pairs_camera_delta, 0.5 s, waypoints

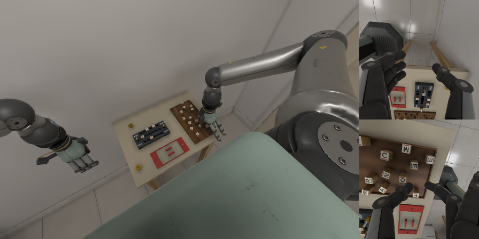R 144 37 730, 5 57 82, 71 56 -43, 21, tips 0 -21 145, 23 101 131, 0 18 146, -23 103 129. L -388 164 562, 0 56 83, -52 -71 48, 52, tips 0 35 145, 23 -34 147, 0 -34 147, -23 -34 147. Base. Head -31 56. Camera 1505, 0 -56 -83

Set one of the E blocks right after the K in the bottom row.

R: position x=+53 y=+0 z=+17 rotation rx=-0.9 ry=+7.3 rz=+11.4 grip=+1 thumb thumb_x=+0 thumb_y=+0 thumb_z=+0 index index_x=+0 index_y=+3 index_z=-3 ring ring_x=+0 ring_y=+0 ring_z=+1 | L: position x=+0 y=-1 z=+0 grip=-1 thumb thumb_x=+0 thumb_y=-1 thumb_z=+0 index index_x=+0 index_y=+0 index_z=+0 middle middle_x=+0 middle_y=+0 middle_z=+0 ring ring_x=+0 ring_y=+0 ring_z=+0 | base forward=+0 left=+0 turn_left=+0.0
